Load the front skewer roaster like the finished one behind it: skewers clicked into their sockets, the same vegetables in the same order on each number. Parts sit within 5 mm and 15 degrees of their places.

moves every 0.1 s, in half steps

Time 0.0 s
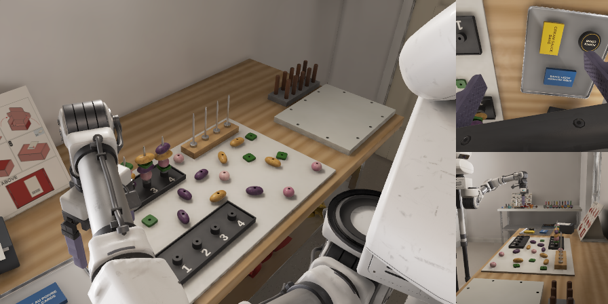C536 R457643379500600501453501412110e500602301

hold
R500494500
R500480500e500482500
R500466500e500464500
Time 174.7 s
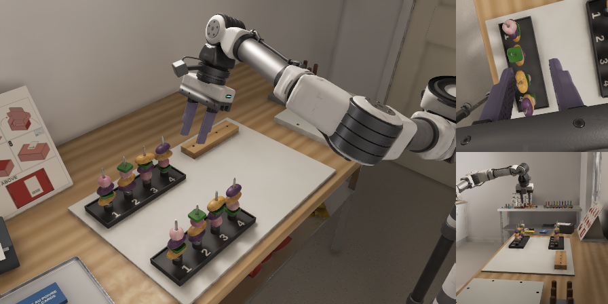C536 R489634446473591468424500565038e562592395

hold
hold
hold
hold
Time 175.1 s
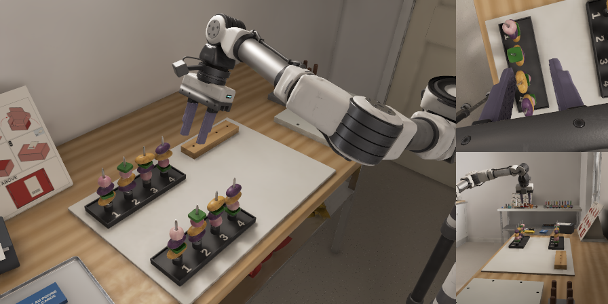C536 R489634446473591468424500565038e562591395

hold
hold
hold
hold
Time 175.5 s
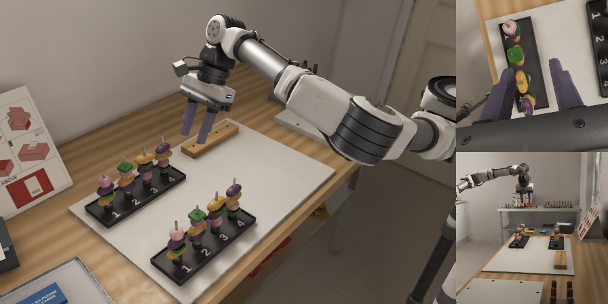C536 R489634446473591468424500565038e562591395

done
